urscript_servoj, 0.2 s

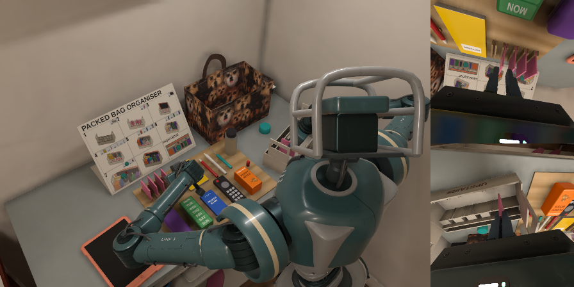R joints 77 79 -93 128 68 -63 33, 390 -295 132, 29 11 -95, -34 94 1, 3. L joints 57 43 -77 111 26 -77 76, 528 173 108, 64 6 -77, -9 100 0, 16. Torso joints 434. Base. Camera -213 490 1102, 58 -40 -72, -56 -83 1
servoj([1.3446, 1.3841, -1.6245, 2.2341, 1.1945, -1.1073, 0.5811]) # right
rq_move(248) # right
servoj([0.9909, 0.7460, -1.3383, 1.9358, 0.4483, -1.3498, 1.3197]) # left
rq_move(218) # left
set_torso([0.434])
set_base([0.000, 0.000, 0.0000])

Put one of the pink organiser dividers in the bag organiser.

servoj([1.3319, 1.4026, -1.6315, 2.2430, 1.1697, -1.0923, 0.5887]) # right
rq_move(254) # right
servoj([0.9830, 0.7341, -1.3415, 1.8986, 0.4393, -1.3233, 1.3125]) # left
